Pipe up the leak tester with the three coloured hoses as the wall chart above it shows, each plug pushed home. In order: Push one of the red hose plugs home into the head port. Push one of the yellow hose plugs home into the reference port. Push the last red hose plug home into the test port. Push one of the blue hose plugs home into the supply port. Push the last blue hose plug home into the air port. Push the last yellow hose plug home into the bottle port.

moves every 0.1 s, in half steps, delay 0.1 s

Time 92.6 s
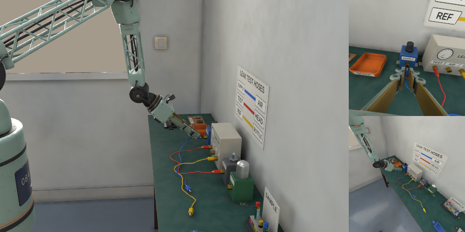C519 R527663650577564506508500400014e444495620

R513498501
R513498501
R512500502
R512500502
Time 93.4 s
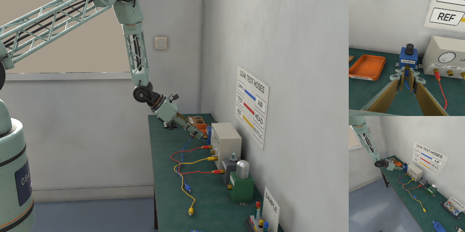C519 R531663650576564506508500400014e446495618

R521502502
R526502504
R529502502
R533502504
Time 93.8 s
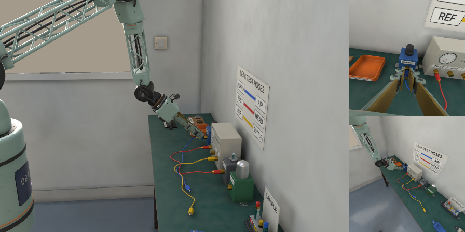C519 R532662650576565506508500400014e447495618

R536502505
R502502501500500500500 B500500500
hold
hold
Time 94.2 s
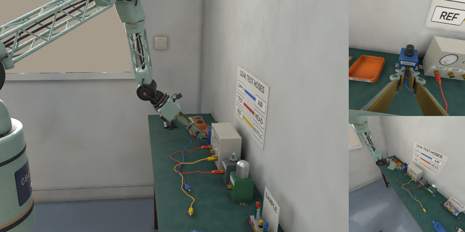C519 R533663651574567505508499400014e447494616

hold
hold
hold
R493500497
